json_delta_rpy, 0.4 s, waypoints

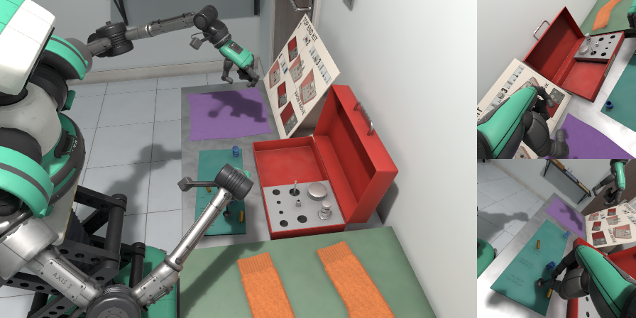R 466 -55 89, -4 3 -100, 10 99 3, 0, tips 15 39 124, 16 55 125, 6 44 67, -10 41 60, -21 41 54. L 546 300 195, 1 0 -100, -86 51 0, 29, tips 16 -17 107, 16 -77 108, 7 -44 74, -10 -40 65, -21 -40 59. Base. Camera 448 -660 836, 6 71 -70, 99 -12 -3

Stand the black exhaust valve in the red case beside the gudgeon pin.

{"right": {"position": {"x": 93.4, "y": -31.1, "z": 28.0}, "rotation": {"roll": 3.4, "pitch": 5.5, "yaw": -12.2}, "thumb": {"thumb_x": 0.0, "thumb_y": 3.5, "thumb_z": -1.0}, "index": {"index_x": 1.0, "index_y": -4.0, "index_z": -1.0}, "middle": {"middle_x": -0.1, "middle_y": -0.2, "middle_z": 0.6}, "ring": {"ring_x": 0.0, "ring_y": 0.0, "ring_z": 1.0}, "little": {"little_x": 0.6, "little_y": -0.4, "little_z": 0.6}}, "left": {"position": {"x": -0.2, "y": -0.2, "z": 0.1}, "grip": 0.31, "thumb": {"thumb_x": -0.7, "thumb_y": 0.2, "thumb_z": 0.0}, "index": {"index_x": 0.0, "index_y": -0.1, "index_z": 0.0}, "middle": {"middle_x": 0.0, "middle_y": -0.4, "middle_z": -1.6}, "ring": {"ring_x": -0.1, "ring_y": -0.1, "ring_z": -0.2}, "little": {"little_x": 0.3, "little_y": 0.0, "little_z": 0.1}}, "base": {"forward": 0.2, "left": -0.3, "turn_left": 0.0}}
